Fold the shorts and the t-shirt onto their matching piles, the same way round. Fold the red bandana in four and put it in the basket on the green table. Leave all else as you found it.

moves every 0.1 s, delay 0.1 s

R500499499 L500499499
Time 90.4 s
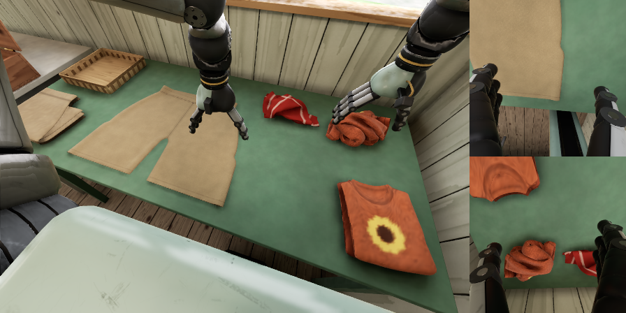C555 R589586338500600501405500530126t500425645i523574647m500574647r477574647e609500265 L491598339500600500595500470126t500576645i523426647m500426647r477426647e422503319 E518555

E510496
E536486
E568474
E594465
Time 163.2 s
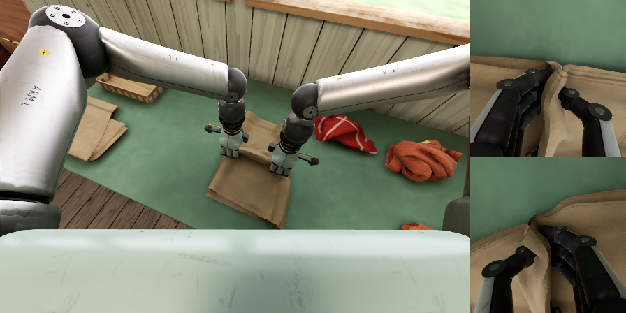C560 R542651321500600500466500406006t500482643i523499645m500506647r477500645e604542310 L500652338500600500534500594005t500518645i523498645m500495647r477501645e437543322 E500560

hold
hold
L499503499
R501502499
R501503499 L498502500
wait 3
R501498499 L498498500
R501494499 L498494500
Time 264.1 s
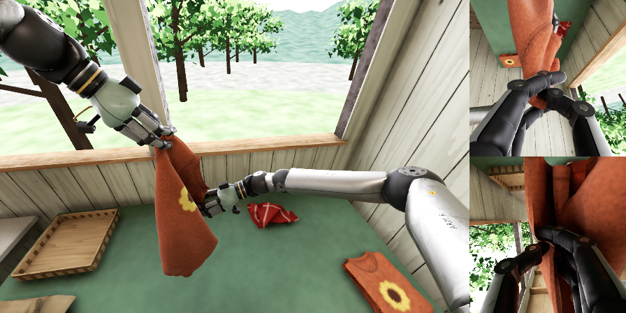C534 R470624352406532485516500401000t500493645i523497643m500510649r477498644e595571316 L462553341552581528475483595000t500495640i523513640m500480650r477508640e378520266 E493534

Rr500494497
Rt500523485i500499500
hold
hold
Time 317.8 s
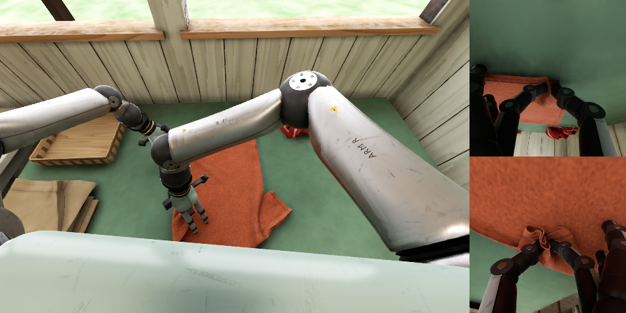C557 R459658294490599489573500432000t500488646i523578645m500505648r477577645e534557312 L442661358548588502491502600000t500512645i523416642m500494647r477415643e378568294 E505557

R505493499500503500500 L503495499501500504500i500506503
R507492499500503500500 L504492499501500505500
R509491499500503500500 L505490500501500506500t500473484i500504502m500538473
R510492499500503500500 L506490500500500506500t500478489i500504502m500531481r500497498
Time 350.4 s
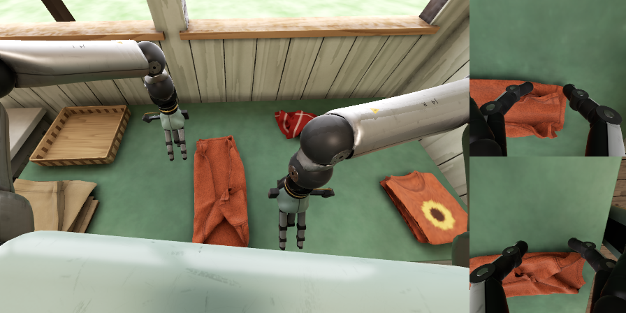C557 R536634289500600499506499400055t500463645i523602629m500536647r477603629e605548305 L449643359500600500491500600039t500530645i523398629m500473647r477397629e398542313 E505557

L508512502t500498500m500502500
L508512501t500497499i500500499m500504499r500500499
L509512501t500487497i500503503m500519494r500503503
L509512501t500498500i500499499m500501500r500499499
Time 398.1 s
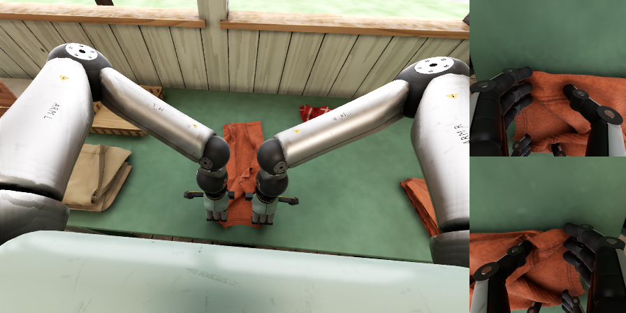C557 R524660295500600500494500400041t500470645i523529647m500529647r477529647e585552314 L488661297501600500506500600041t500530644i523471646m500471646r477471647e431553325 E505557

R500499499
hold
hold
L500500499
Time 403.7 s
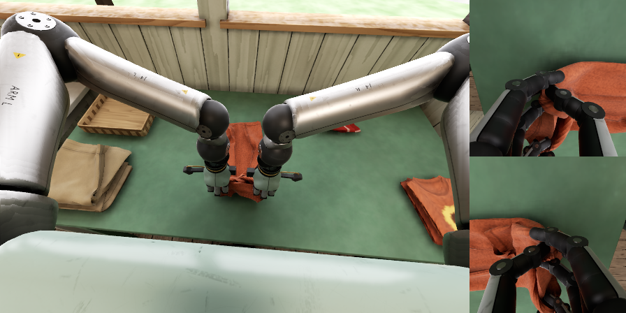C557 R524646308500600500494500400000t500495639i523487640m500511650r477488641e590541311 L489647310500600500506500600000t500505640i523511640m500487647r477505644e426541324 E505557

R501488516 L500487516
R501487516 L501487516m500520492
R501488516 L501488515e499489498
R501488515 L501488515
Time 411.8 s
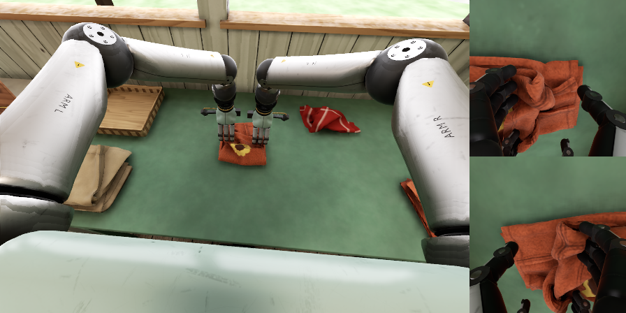C557 R528652378501599517493517402084t500449645i523550647m500551647r477550647e572547316 L494653380501599516507484598084t500551645i523450647m500449647r477450647e443545326 E505557

R501497517507500499500 L501497518507500499500
R502497520507500500500 L501497520507500499500
R502497521507500500500 L501497520506500500500
R502497520507500500500 L502496520507500500500
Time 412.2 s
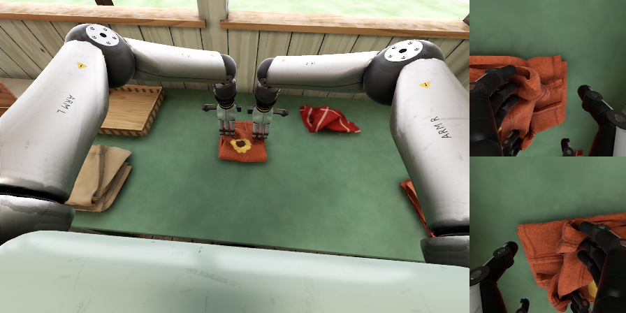C557 R529651385502597525493525403085t500448645i523550647m500551647r477551647e570547316 L494652388502597525507475597085t500552645i523450647m500449647r477450647e444546326 E505557

R501496518506500500500 L502495518507500499500
R501494515506500499500 L501494514506500499500
R500490511505500499500 L500491511504500500500
R500485508 L500486508
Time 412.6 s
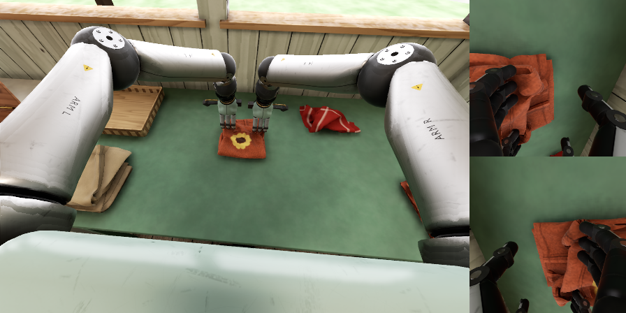C557 R529650394502594534493534406085t500448645i523550647m500551647r477551647e568548316 L495651396503594534507466594085t500552645i523450647m500449647r477449647e445547325 E505557

R501481505 L500481505501500500500
R501479503 L500478503
R501480500499500500500 L500480500499500500500
R500482498497500500500 L500482497497500500500
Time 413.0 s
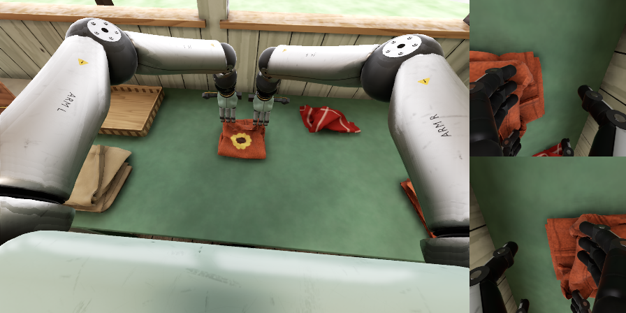C557 R530643398503593537494537407085t500448645i523550647m500551647r477551647e568545316 L495643400503593536507463593085t500552645i523450647m500449647r477449647e446543325 E505557

R500484496496500500500 L500483495496500500500
R499484493496500501500 L500484493496500500500e506489498
R500485490496500501500 L499484490496499501500e505490498
R500485488496500500500 L499483488496500501500e502491498
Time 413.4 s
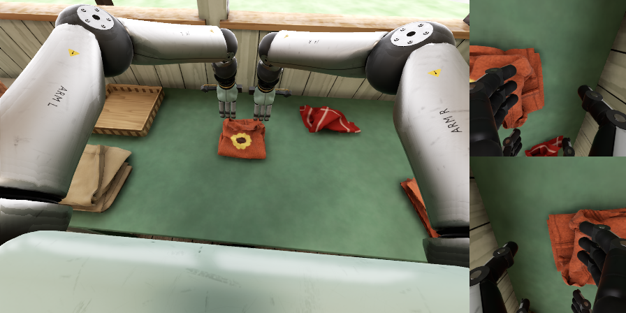C557 R530635396502595532494532406085t500448645i523550647m500551647r477551647e568540315 L495636399503595532507468595085t500552645i523450647m500449647r477449647e446538324 E505557

R499485485496500500500e499488498 L499485485496500500500
R498486482496500500500 L498486483496500500500
R499486481496500500500 L498486480496500501500
R499489478495500500500 L498488478496500501500
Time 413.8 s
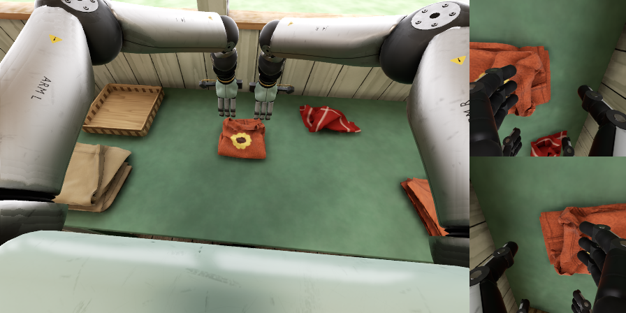C557 R529630392502596527494527404085t500448645i523550647m500551647r477551647e570534314 L495631394502596527507473596085t500552645i523450647m500449647r477449647e444532324 E505557

R499490479496500500500 L498489479496500500500
R499492481497500500500 L499491481497500500500
R499494485 L498494485498500500500
R499497489498500500500 L499496489498500500500
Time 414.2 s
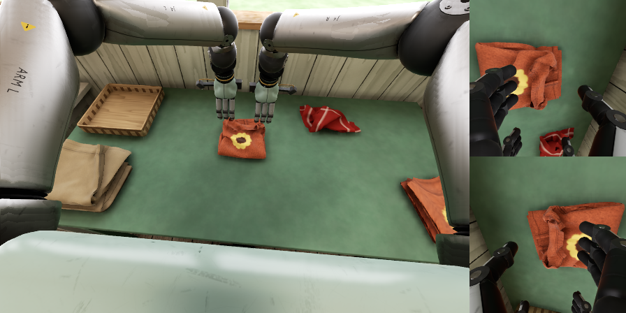C557 R529625382502598521494521403085t500448645i523550647m500551647r477551647e574531313 L494625385502598521507479597085t500552645i523450647m500449647r477449647e440528323 E505557

R500498494
L500499498
hold
hold
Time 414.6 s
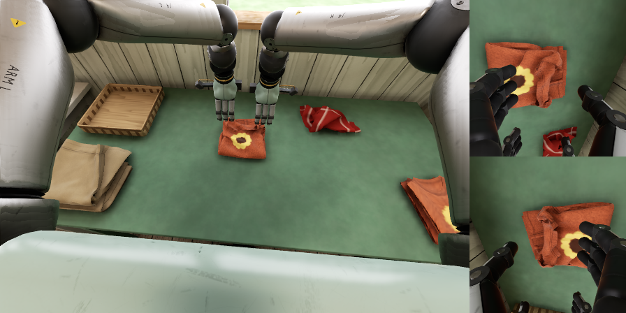C557 R529624380502598520494520402085t500448645i523550647m500551647r477551647e575530313 L494624382502598519507480598085t500552645i523450647m500449647r477449647e439528322 E505557

R499501493t500504500i500499500m500499500r500499500 L499501494t500496500i500501500m500501500r500501500
R499503487499500500500t500508500i500495500m500495500r500495500 L498503490499500500500t500492500i500505500m500504500r500505500
R499505483498501501500t500511500i500492500m500492500r500492500 L498505486497500501500t500489500i500508500m500508500r500508500
R499507479497500501500t500510500i500489500m500489500r500489500 L498508482497500501500t500490500i500511500m500511500r500511500
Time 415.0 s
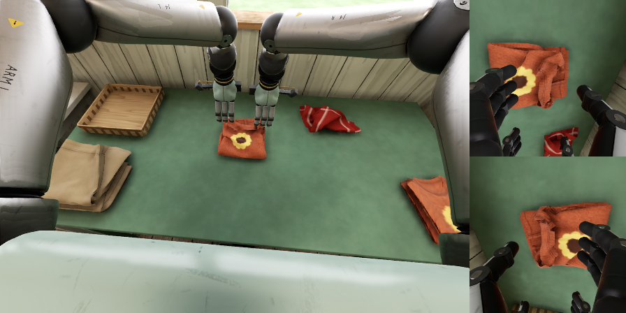C557 R528625377502598519494519402081t500451645i523549647m500550647r477550647e576530312 L494625380502598519507481598081t500549645i523451647m500450647r477450647e438528322 E505557

R499510476496500500500i500489500m500489500r500489500 L498511480497500500500i500512500m500511500r500512500
R498512476496500500500i500488500m500488500r500488500 L497513480496500500500t500495500i500512500m500511500r500512500
R497514477496500501500t500505500i500488500m500488500r500488500 L497514482496500500500t500495500i500512500m500512500r500512500
R498515479496500501500t500507500i500495500m500495500r500495500 L498515483496500500500t500493500i500505500m500506500r500505500
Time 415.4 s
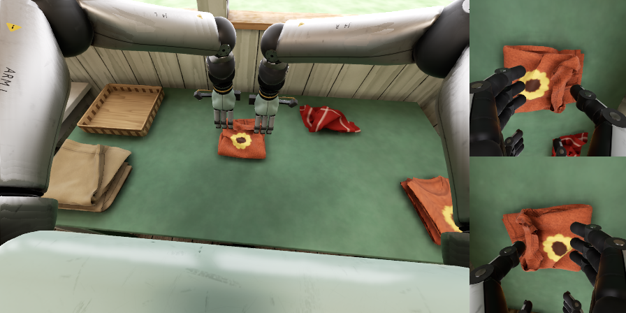C557 R528630368501599514493514401060t500460645i523537647m500537647r477537647e579532312 L493630373501599514507486599061t500540645i523464647m500462647r477463647e435530323 E505557

R499515481495500500500t500510500i500495500m500495500r500495500 L498516484496500501500i500505500m500505500r500505500
R499516483495500500500t500505500m500496500r500497500 L498517485496500501500t500495500m500504500r500503500
R499517486496500500500t500505500 L499518488496500500500t500495500
R499518487496500501500t500503499i500497499r500497499 L499519489496500500500t500499500m500501500r500501500
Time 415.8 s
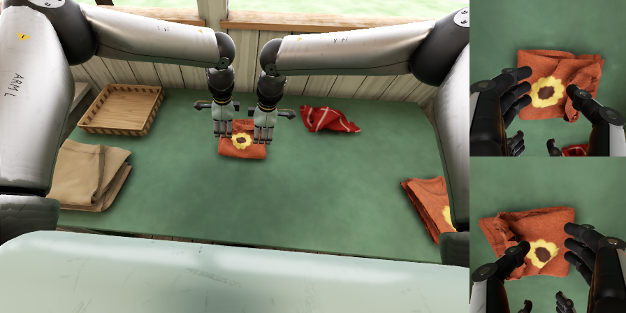C557 R527637360501600507493507401045t500467645i523530647m500530647r477530647e580536313 L492637366500600508507492599047t500534645i523471647m500470647r477470647e435534324 E505557

R499518490497500501500t500507499i500496499m500496499r500496499 L499519491497500500500t500495499i500503499m500503499r500503499
R500520491497500500500t500501500i500499500m500499500r500499500e495511503 L499521492497500500500t500499500i500500499m500501500r500501500e507512502
R500519493m500501500 L500520494t500498500i500501500m500501500r500501500
R500516495499500500500t500499500 L500517495498500500500t500499500i500499500r500499500
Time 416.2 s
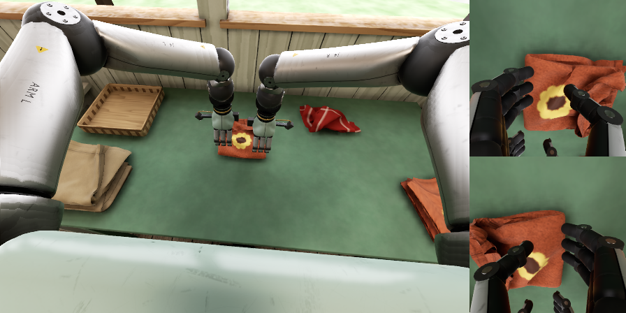C557 R526645356500600502493502400037t500472644i523527646m500526646r477527646e580541314 L491646362500600502507498600041t500531645i523473646m500472647r477473646e436539325 E505557

R500512496499500500500i500501500m500501500r500501500 L499513497
R500508497499500500500 L500509498t500499500
R500504498 L500504498
L500500499500500500500
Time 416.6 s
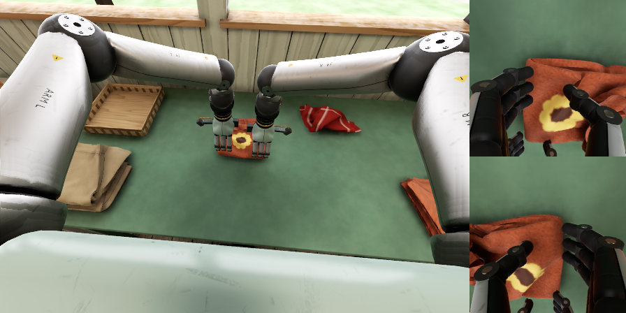C557 R526651354500600501493501400040t500471645i523528647m500528647r477528647e579544314 L491652361500600500507500600040t500531645i523472646m500472647r477472647e437542325 E505557

hold
hold
R500500499
R500501499 L500501498
R500503499 L500503498
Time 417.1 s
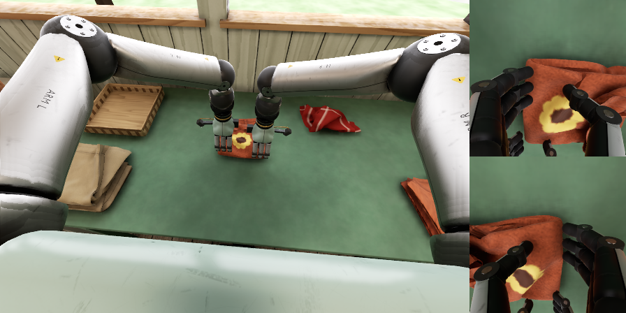C557 R526652354500600500493500400040t500471645i523528647m500528647r477528647e579544314 L491653361500600500507500600040t500530645i523472646m500472647r477472646e437543325 E505557

R500504500 L500505498
R500505500 L500505499
R500505500 L500505498
R500504500 L500504498
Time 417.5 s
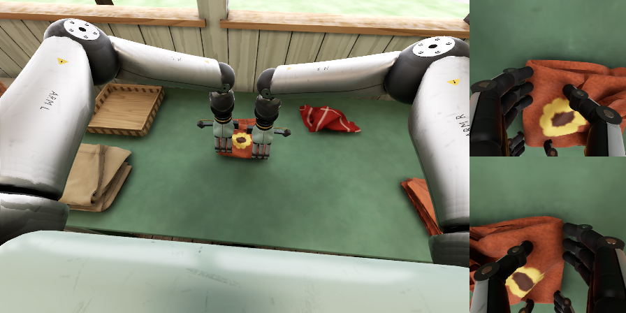C557 R526654354500600500493500400040t500471645i523528647m500528647r477528647e578546315 L491655361500600500507500600040t500530645i523472646m500472647r477472646e438544325 E505557

R500504499 L500504498
R500505499 L500504498
R500505499 L500504498
R500504500 L500504499
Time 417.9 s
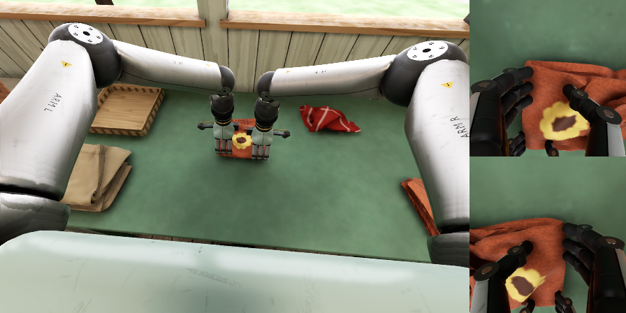C557 R526656355500600500493500400039t500471644i523528647m500528647r477528647e578547315 L491657360500600500507500600040t500530645i523472646m500472647r477472646e438546325 E505557

R500504500 L500505499
R500505500t500499501 L499505498
R500505499 L499505498
R500498499 L500498499
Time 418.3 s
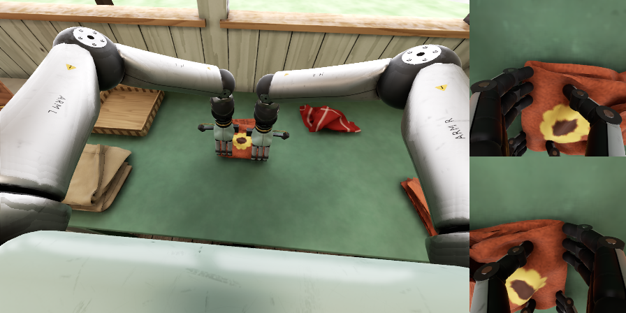C557 R526658355500600500493500400039t500471644i523528647m500528647r477528647e577549315 L491659360500600500507500600040t500530645i523473646m500472647r477472646e438547326 E505557

hold
Rt500498501 Lm500499499
Lm500499499
Lm500499500
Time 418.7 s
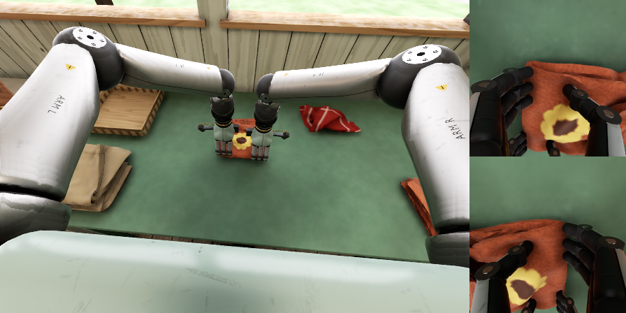C557 R526658355500600500493500400039t500471645i523528647m500528647r477528647e577548315 L491659360500600500507500600040t500530645i523472646m500472647r477472646e438547326 E505557

Rt500498501
R501500498
R501501499t500498500 L499501499
R500502499t500498500 L499502499
L500502499
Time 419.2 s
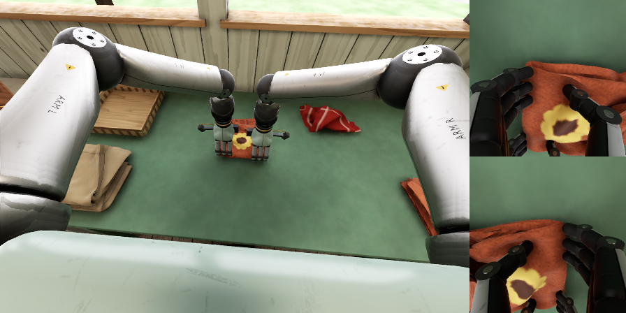C557 R526658355500600500493500400039t500471645i523528647m500528647r477528647e578548315 L491659360500600500507500600041t500530645i523472646m500472647r477472646e438547326 E505557

hold
R500502499 L500502499m500501500
Rt500498500
Lt500499501
